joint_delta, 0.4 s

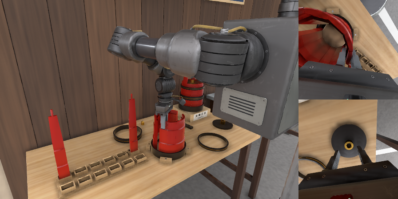R joints 81 49 -124 79 -49 2 -57, 498 -468 76, -1 0 -100, -1 -100 0, 54. L joints 95 11 -119 106 -62 -3 -147, 456 99 190, 0 0 -100, -49 87 0, 16. Torso joints 826. Base. Camera -191 620 631, 78 -52 -35, -56 -83 0

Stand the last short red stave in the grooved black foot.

R500500500499500500500500 L495498498495502496496519
